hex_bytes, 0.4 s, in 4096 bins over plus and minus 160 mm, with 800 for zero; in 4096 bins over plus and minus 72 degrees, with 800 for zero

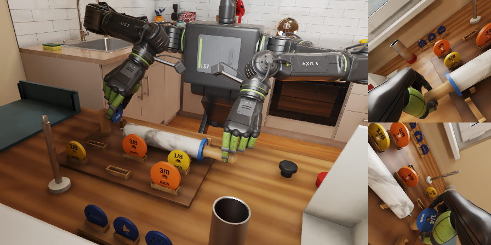R -173 281 632, -40 91 14, -31 1 -95, 37, tips 13 12 124, 15 81 125, 6 45 63, -10 43 56, -22 42 51. L 119 329 510, -9 100 3, 38 1 92, 11, tips 15 -30 124, 15 -67 125, 7 -45 63, -10 -43 56, -22 -42 51. Camera 378, 2 44 90, 100 -4 0

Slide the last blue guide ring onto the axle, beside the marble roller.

8B17FC9C582B800856C61800800800800800800800800800800800800800800800800800800800800800FFF800800800800800800800800800800800800800800800
